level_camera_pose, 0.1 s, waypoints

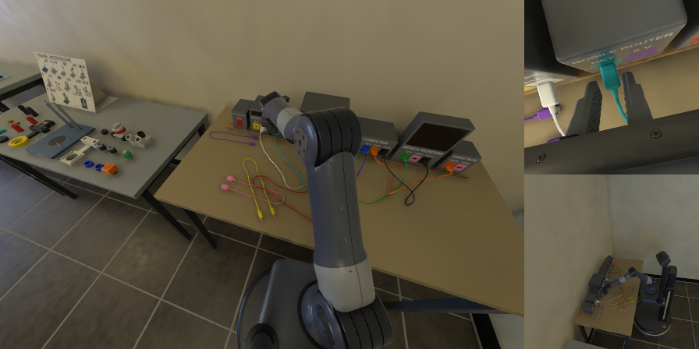R 69 522 658, 16 87 47, 95 -1 -31, 25. Base. Camera 592, 0 79 61, 100 0 0
R517630415516587547595499469025 B500500500

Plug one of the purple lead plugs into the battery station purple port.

R514624405516587547595499469025
